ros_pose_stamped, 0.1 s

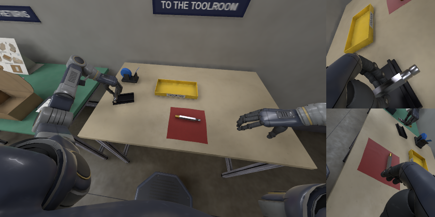R 357 -334 150, 1 6 -100, 18 98 6, 96, tips 15 -12 123, 21 106 124, 4 106 125, -13 107 122, -28 104 102. L 559 385 70, 2 -5 -100, -30 95 -5, 15, tips 15 -32 124, 24 -62 125, 6 -62 125, -10 -41 57, -21 -40 52. Base. Head 9 53. Camera 108 12 568, 60 9 -80, 15 -99 0
right_pose: {position: {x: 0.3569, y: -0.3343, z: 0.1501}, orientation: {x: 0.088, y: 0.996, z: 0.031, w: 0.002}}
right_gripper: {position: 0.0960}
right_thumb: {thumb_x: 0.0149, thumb_y: -0.0120, thumb_z: 0.1231}
right_index: {index_x: 0.0211, index_y: 0.1057, index_z: 0.1242}
right_middle: {middle_x: 0.0040, middle_y: 0.1063, middle_z: 0.1253}
right_ring: {ring_x: -0.0125, ring_y: 0.1067, ring_z: 0.1216}
right_little: {little_x: -0.0281, little_y: 0.1044, little_z: 0.1022}
left_pose: {position: {x: 0.5592, y: 0.3851, z: 0.0703}, orientation: {x: -0.150, y: 0.988, z: -0.026, w: 0.004}}
left_gripper: {position: 0.0149}
left_thumb: {thumb_x: 0.0153, thumb_y: -0.0319, thumb_z: 0.1237}
left_index: {index_x: 0.0238, index_y: -0.0619, index_z: 0.1251}
left_middle: {middle_x: 0.0060, middle_y: -0.0617, middle_z: 0.1251}
left_ring: {ring_x: -0.0095, ring_y: -0.0409, ring_z: 0.0573}
left_little: {little_x: -0.0212, little_y: -0.0404, little_z: 0.0524}
base: {forward: 0.0000, left: 0.0000, turn_left: 0.000}
head: {pan: 0.149, tilt: 0.920}

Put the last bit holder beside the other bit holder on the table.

right_pose: {position: {x: 0.3568, y: -0.3344, z: 0.1503}, orientation: {x: 0.088, y: 0.996, z: 0.031, w: 0.002}}
left_pose: {position: {x: 0.5477, y: 0.3458, z: 0.0915}, orientation: {x: -0.157, y: 0.987, z: -0.026, w: 0.004}}
left_gripper: {position: 0.0002}
left_thumb: {thumb_x: 0.0159, thumb_y: -0.0409, thumb_z: 0.1212}
left_index: {index_x: 0.0232, index_y: -0.0576, index_z: 0.1239}
left_middle: {middle_x: 0.0060, middle_y: -0.0567, middle_z: 0.1230}
left_ring: {ring_x: -0.0100, ring_y: -0.0414, ring_z: 0.0569}
left_little: {little_x: -0.0210, little_y: -0.0408, little_z: 0.0520}
base: {forward: -0.0002, left: 0.0000, turn_left: 0.000}
